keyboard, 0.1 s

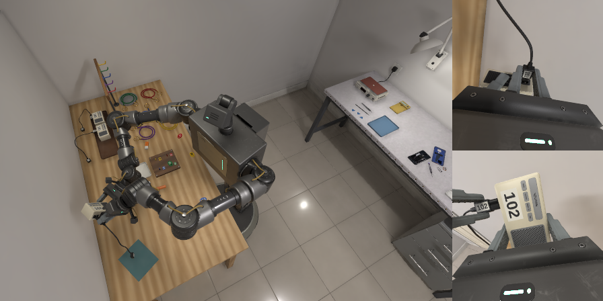R -554 1137 407, -58 23 -78, -79 9 61, 70. L -507 1086 340, -75 53 -39, -39 -84 -38, 22. Base. Camera 1450, 3 83 55, 100 -3 0

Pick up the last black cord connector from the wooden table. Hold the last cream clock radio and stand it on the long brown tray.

R> x10 L> a2 f1 w2 x22
